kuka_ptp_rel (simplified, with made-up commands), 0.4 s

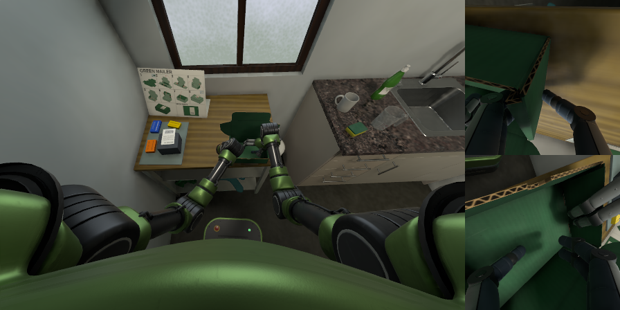R joints -8 15 80 -3 -96 -67, 577 -77 40, 17 58 -80, 21 77 61, 52, tips 0 -36 146, 12 33 146, -12 33 147. L joints -28 9 84 -38 -88 -49, 570 47 28, 47 -16 -87, 0 98 -18, 5, tips 0 6 144, 12 -16 144, -12 -15 145. Torso joints 678. Base. Camera 95 2 864, 47 2 -88, 4 -100 0

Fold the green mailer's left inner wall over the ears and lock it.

R: PTP_REL {A1 -1.92, A2 1.13, A3 1.78, A4 0.02, A5 -2.95, A6 2.34}
R: GRIP(63.4)
R: SET_thumb({thumb_x 0.0, thumb_y 1.7, thumb_z -0.8})
L: PTP_REL {A1 -0.10, A2 -0.12, A3 0.22, A4 -0.05, A5 -0.11, A6 0.03}
L: GRIP(0.0)
L: SET_index({index_x 0.0, index_y 0.3, index_z -0.3})
L: SET_middle({middle_x 0.0, middle_y -1.0, middle_z 0.5})
